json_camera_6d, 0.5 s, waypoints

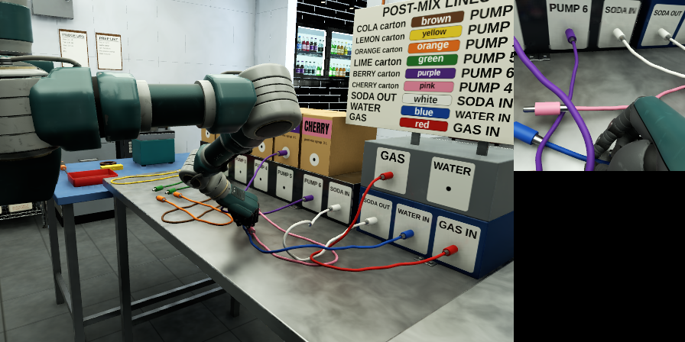R -37 137 991, -3 76 65, 100 3 2, 0, tips 15 38 124, 16 57 125, 6 43 74, -10 40 66, -21 39 59. Base. Camera 1195, 3 -97 -23
{"arm": {"position": [-0.037, 0.137, 0.991], "rotation": [0.002, -0.650, 0.760, 0.999, 0.028, 0.021], "gripper": 0.000, "thumb": [0.015, 0.038, 0.124], "index": [0.016, 0.057, 0.125], "middle": [0.006, 0.043, 0.074], "ring": [-0.010, 0.040, 0.066], "little": [-0.021, 0.039, 0.059]}, "base": [0.000, 0.000, 0.000]}

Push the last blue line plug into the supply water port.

{"arm": {"position": [-0.053, 0.144, 0.951], "rotation": [0.017, -0.651, 0.759, 0.999, 0.035, 0.007], "gripper": 0.000, "thumb": [0.015, 0.038, 0.124], "index": [0.016, 0.056, 0.126], "middle": [0.006, 0.043, 0.074], "ring": [-0.010, 0.041, 0.066], "little": [-0.021, 0.039, 0.059]}, "base": [0.000, 0.000, 0.000]}
